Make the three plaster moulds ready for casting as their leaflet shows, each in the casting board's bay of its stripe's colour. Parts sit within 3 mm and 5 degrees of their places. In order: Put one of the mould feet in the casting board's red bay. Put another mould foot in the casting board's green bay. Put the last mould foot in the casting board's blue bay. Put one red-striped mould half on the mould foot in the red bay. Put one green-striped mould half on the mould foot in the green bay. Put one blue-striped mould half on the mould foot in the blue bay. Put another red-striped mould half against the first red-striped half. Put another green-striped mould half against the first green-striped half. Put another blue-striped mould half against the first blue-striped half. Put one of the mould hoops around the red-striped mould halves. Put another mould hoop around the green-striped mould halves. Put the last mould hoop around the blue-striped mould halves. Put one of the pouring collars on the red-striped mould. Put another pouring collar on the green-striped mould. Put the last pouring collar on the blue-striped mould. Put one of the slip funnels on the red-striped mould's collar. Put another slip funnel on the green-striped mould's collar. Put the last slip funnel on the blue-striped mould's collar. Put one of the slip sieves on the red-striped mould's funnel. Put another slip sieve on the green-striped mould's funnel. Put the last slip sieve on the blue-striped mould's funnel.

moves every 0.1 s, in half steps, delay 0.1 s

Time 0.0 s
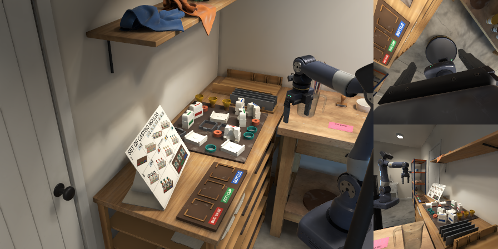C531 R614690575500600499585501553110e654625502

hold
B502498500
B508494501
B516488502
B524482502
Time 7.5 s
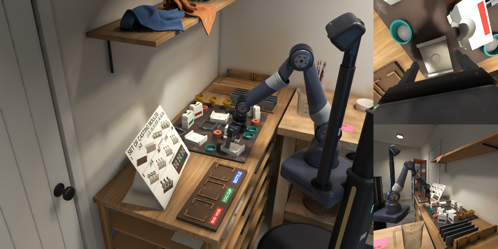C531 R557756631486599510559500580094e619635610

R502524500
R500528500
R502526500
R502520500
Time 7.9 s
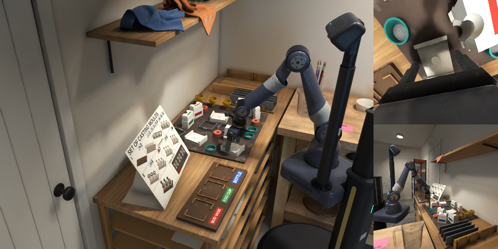C531 R557761631486599510559500580094e615637611

R502510502
R502504502
hold
hold
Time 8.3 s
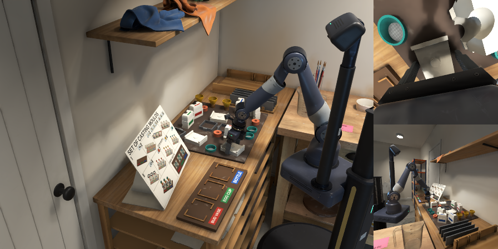C531 R557764631486598510559500580094e613638611

R502498500500500500460
R502498500500500500460
R502500500500500500460
R502500500500500500460
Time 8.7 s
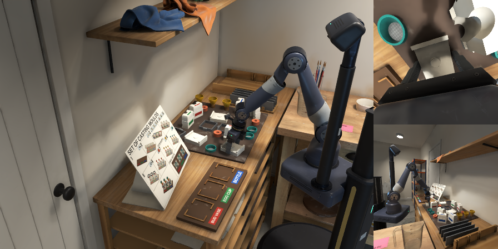C531 R557763631486599510559500580076e613638611

R502500502500500500460
R502500502500500500490
R502500502500500500490
R502500500500500500490
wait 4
R502482498
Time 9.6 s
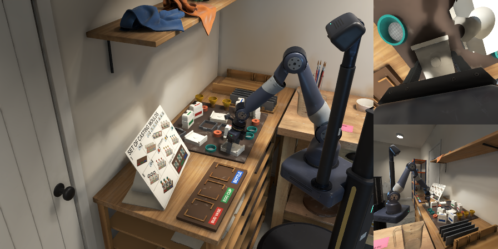C531 R557763631486599510560500580075e613638611

R498464490500498500500
R487446468500490502500
R478438443500482502500
R468444417500472500500
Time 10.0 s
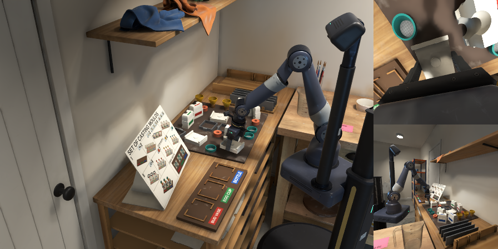C531 R554754624485598510554500584075e619634607

R462458398498462500500
R458472388498454500500
R457482386500450500500
R457492386500448500500
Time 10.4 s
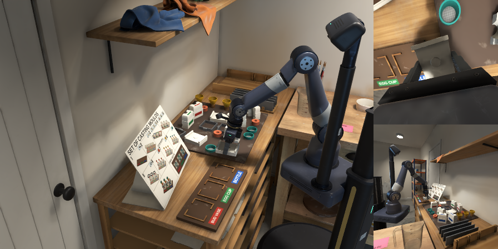C531 R545747601483598505524500597075e619635599

R457496384498444500500
R460500390498442500500
R461502396500440500500
R464504399500438500500
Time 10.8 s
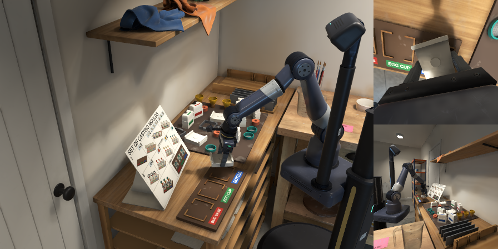C531 R535747577483599497481500598075e612639591

R465504401500440500500
R461504396498442500500
R460506390498442500500
R459506386500444502500
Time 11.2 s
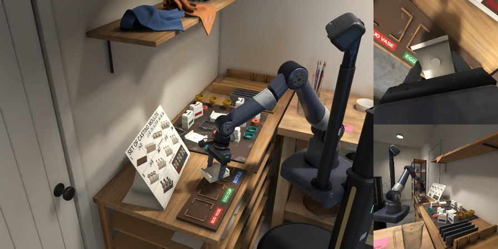C531 R527749554487599490440500580075e603647581

R460508388500450502500
R460510390498454500500
R462512398498458500500
R469512413500466502500
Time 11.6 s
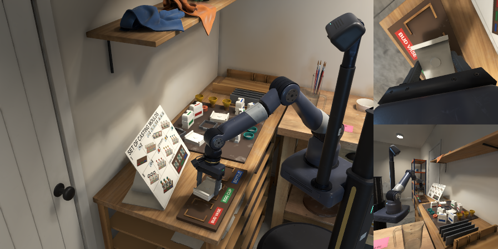C531 R517751530491599486416500554075e594660570

R475514430500476502500
R484516452498486500500
R490516472498492500500
R495508487
